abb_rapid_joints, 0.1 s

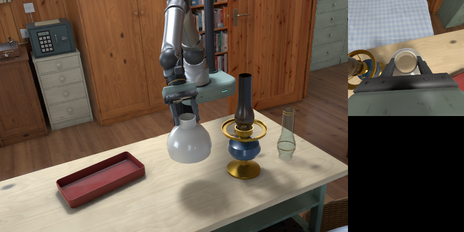R joints 39 36 9 82 31 27 129, 678 -344 1053, 67 -7 -74, -11 -99 0, 59. Torso joints 515. Base. Camera 1594 -742 1567, -84 32 -45, 39 92 -8
MoveAbsJ [39.5,35.8,8.6,82.3,30.7,27.1,129.0], vmax, fine, tool0;
g_MoveTo 58.7;
Set_torso [515.2];
Set_base [0.0,0.0,0.0];

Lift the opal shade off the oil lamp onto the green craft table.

MoveAbsJ [42.2,39.7,12.3,84.9,32.8,21.3,124.1], vmax, fine, tool0;
g_MoveTo 52.7;
Set_base [0.0,0.2,0.0];
